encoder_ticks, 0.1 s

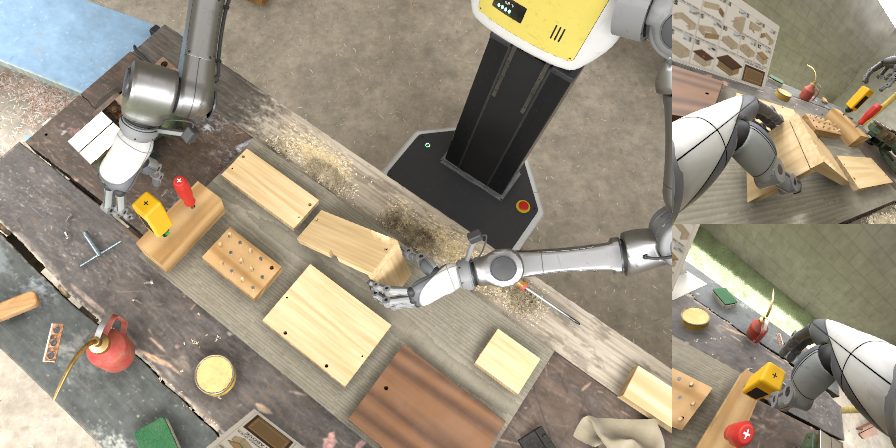R joints 78 61 -87 78 69 -45 48, 823 -382 1063, 0 0 -100, 100 -3 0, 61, tips 12 12 134, 25 89 136, 7 90 135, -11 44 71. L joints 26 42 -62 93 -24 -5 142, 597 40 888, 3 -89 -45, -100 -3 -1, 83, tips 10 0 134, 25 -99 136, 7 -100 135, -11 -101 132. Torso joints 812. Base. Camera 999 182 2055, -33 -23 -92, -61 79 2
2933,2743,1060,2930,2835,1541,2592,61,12,12,134,25,89,136,7,90,135,-11,44,71,2338,2521,1347,3105,1774,1986,3666,83,10,0,134,25,-99,136,7,-100,135,-11,-101,132,812,0,0,2048

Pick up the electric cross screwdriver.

2904,2726,1059,2916,2804,1564,2610,62,12,12,133,25,90,135,7,89,135,-10,44,72,2337,2521,1349,3106,1773,1987,3665,69,7,-47,128,24,-74,135,6,-86,134,-11,-93,132,812,0,0,2048
